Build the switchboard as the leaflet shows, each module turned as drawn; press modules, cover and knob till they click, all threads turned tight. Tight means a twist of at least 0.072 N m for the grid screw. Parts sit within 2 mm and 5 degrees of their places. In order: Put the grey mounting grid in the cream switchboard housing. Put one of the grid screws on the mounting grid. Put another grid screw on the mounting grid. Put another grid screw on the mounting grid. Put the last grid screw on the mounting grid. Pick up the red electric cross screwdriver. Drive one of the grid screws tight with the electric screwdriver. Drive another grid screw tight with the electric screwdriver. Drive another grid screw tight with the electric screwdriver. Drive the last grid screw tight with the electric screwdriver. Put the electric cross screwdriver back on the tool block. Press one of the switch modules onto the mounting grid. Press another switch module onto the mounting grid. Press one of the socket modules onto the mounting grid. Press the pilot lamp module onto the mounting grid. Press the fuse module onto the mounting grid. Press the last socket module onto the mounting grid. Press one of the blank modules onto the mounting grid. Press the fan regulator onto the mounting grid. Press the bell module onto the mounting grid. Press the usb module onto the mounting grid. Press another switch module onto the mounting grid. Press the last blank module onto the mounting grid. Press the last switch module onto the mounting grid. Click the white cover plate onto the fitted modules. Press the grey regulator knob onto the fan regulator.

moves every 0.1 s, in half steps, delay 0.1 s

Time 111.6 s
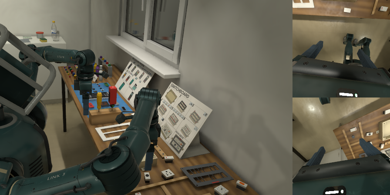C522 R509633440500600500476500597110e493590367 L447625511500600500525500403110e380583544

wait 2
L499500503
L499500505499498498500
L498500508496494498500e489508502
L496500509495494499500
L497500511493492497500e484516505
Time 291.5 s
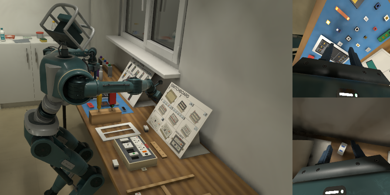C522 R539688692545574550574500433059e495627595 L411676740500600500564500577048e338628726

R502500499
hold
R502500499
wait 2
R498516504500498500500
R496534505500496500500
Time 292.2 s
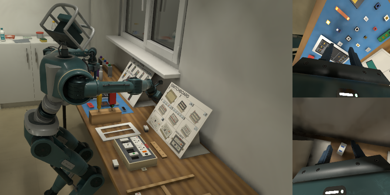C522 R539689692545574550574500433059e495627595 L411676740500600500564500577048e338628726

R495536503
R500526500
R498514501
hold
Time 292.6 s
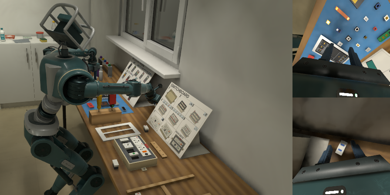C522 R539696693544574550575500434059e494632596 L411676740500600500564500577048e338628726

R500500500
R500500500500500500460
R500500500500500500460
R500500500500500500460
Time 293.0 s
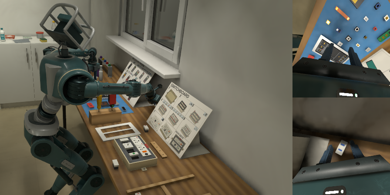C522 R538696693544574550575500434049e494632596 L411676740500600500564500577048e338628726

R500500500500500500465
hold
hold
hold
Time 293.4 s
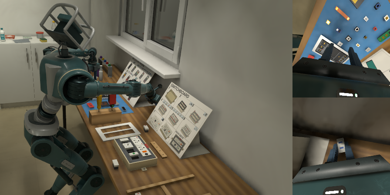C522 R538696693544574550575500434021e494632596 L411676740500600500564500577048e338628726

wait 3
R502486499
R498474497
R483472480
R468480459e529464455
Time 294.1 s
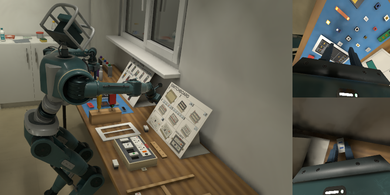C522 R538693692544574550575500434021e495630595 L411676740500600500564500577048e338628726

R460488445e530466445
R454496439500502500500e526472438
R447502431
R441502426
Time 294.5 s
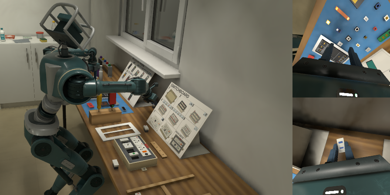C522 R530690681545574550575500433021e501623583 L411676740500600500564500577048e338628726

R440504424
R445504428
R459508448e507496461
R474514469
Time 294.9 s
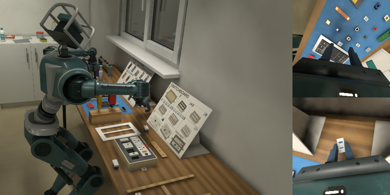C522 R517690665545574550574500433021e504622568 L411676740500600500564500577048e338628726

R489514486
R496514493
R499514498
R500514500
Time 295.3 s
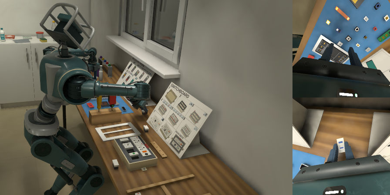C522 R514693661545574550574500433021e505623565 L411676740500600500564500577048e338628726

R500514500
R500512500
hold
hold
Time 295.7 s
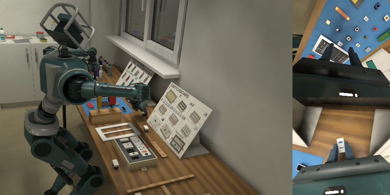C522 R514696661545574550574500433021e505625566 L411676740500600500564500577048e338628726

R500504500498502501513
hold
R500502500500500500500
hold
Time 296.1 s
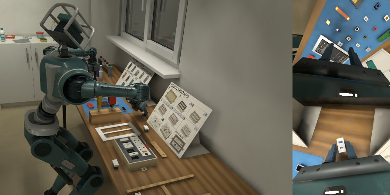C522 R514696661545575549574500433034e505625566 L411676740500600500564500577048e338628726

R500490500
R500472500
R501464502489490497504
R501470502471470494500e496436524
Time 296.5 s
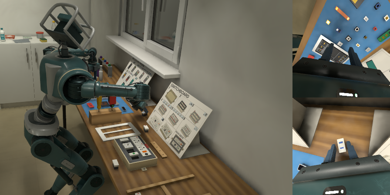C522 R514693661545574549574500433034e505624565 L411676740500600500564500577048e338628726

R499480503456452494506
R501488502449440493500
R501496502449434496505
R500498500452432498500
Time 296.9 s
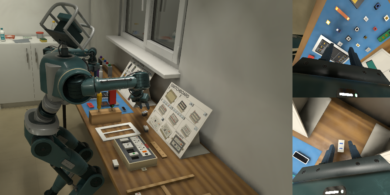C522 R514689661534586538591480464044e503610572 L411676740500600500564500577048e338627726

R499500498454430502506
R500498500456426505500
R498498501460424510505
R498500501464422514500
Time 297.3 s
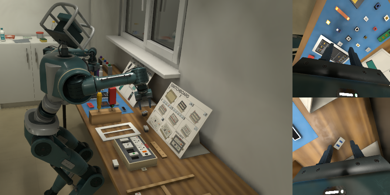C522 R514688661518596520595478523055e501608580 L411676740500600500564500577048e338627726

R498500501472430515500
R499498498479446512500
R499498498486466508500
R500500500493486504500
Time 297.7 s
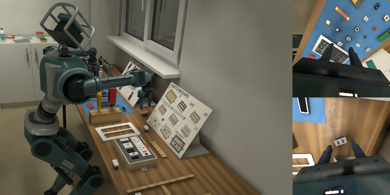C522 R514688661502600503572497569060e498614588 L411676740500600500564500577048e338627726

R501500502498496501503
R500500500
hold
hold
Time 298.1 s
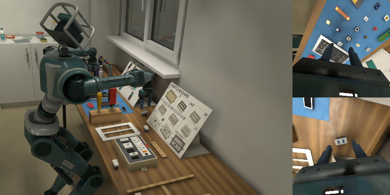C522 R514688661500600500567501574063e497615590 L411676740500600500564500577048e338627726

hold
R502522499502500499500
R501542497502498499493
R501544497
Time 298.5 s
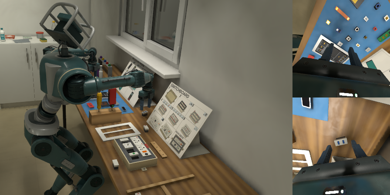C522 R514691661500600500567500574062e498615590 L411676740500600500564500577048e338627726

R500532500
R498518501
hold
hold
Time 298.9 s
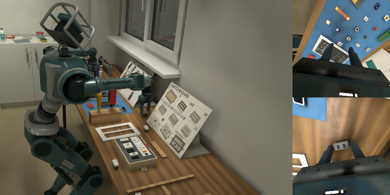C522 R514697661500600500566500575056e498620590 L411676740500600500564500577048e338627726

R500500500500500500477
hold
hold
hold
hold
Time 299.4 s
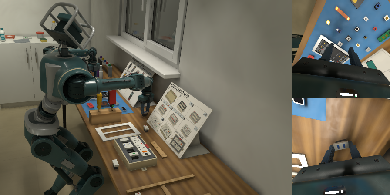C522 R514697661500600500566500575044e498620590 L411676740500600500564500577048e338627726

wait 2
R500486500
R500472496
R498470473500502500500
R495474449500506500500
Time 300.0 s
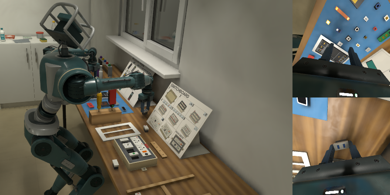C522 R514693660500600500566499575044e498618589 L411676740500600500564500577048e338627726

R494478431500508500500
R491482424500506500500
R490486413499508503500
R489486404499510503500
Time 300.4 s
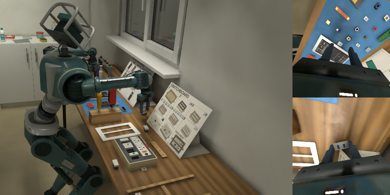C522 R512689644501600501570499571044e503611575 L411676740500600500564500577048e338627726

R489486400498508501500e503472405
R489486400498508501500e496474409
R490486401498510501500
R489486400498510501500
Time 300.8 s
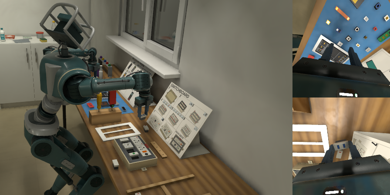C522 R510686622500600501575499566044e503606553 L411676740500600500564500577048e338628726

R489486400498508501500
R489486400498508501500
R489488400498510501500
R490488401498510501500e457502405
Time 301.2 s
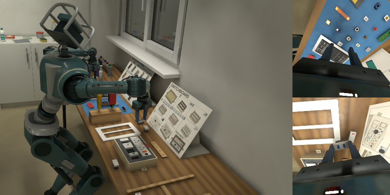C522 R507682600500600501580499561044e499604531 L411676740500600500564500577048e338628726

R490486401498508501500
R488486402498508501500
R489488400498510501500e432544406
R490486398497510499500
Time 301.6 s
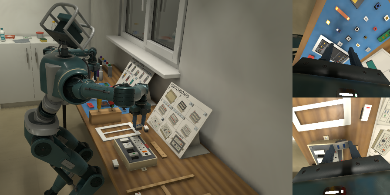C522 R505679578500600501584500555044e487607509 L411676740500600500564500577048e338627726

R490486398497510499500
R489486400498508501500
R489488400498508501500
R490492398498510501500
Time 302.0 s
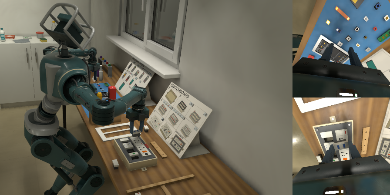C522 R502676553501600500588499548044e463623488 L411676740500600500564500577048e338628726

R491502400498510501500
R491512407498508501500
R492524437
R498530469497502499500e472518496
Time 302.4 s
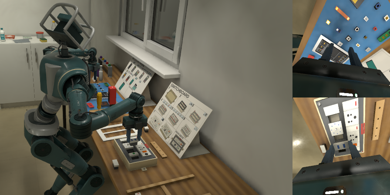C522 R500677535500600501590500543044e448631483 L411676740500600500564500577048e338628726

R500522488
hold
hold
hold
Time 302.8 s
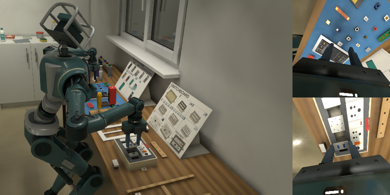C522 R500681533501600499590500543044e444633482 L411676740500600500564500577048e338627726

R500516500500502500500
R498532501
R500532500
R500526500502500499500
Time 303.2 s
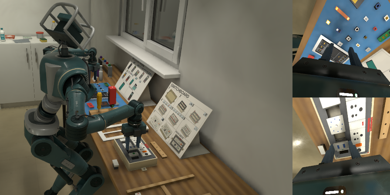C522 R499686533500600499591500542044e444633482 L411676740500600500564500577048e338627726

R500516500
hold
hold
hold
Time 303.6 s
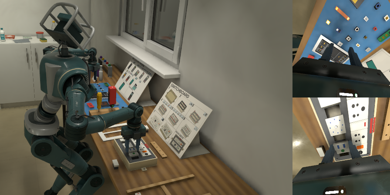C522 R499688533501600500591499542044e443633482 L411676740500600500564500577048e338627726

R502512499
R502522499
R502526499
R502528499
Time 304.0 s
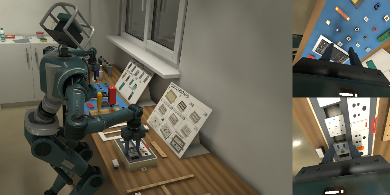C522 R499690533501600500591499542044e443633482 L411676740500600500564500577048e338627726

R502524499
hold
hold
R502508499
R502498499
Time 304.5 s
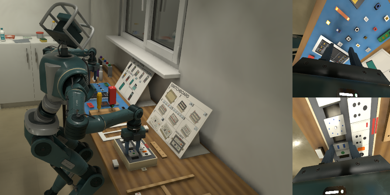C522 R499691533501600500591499542044e444632482 L411676740500600500564500577048e338627726

R500496500
hold
hold
R502496499500500500510
R502496499500500500504
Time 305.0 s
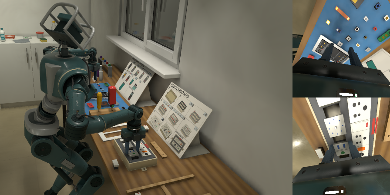C522 R499691533501600500591499542044e444632482 L411676740500600500564500577048e338627726

hold
hold
R500498500
R498486501
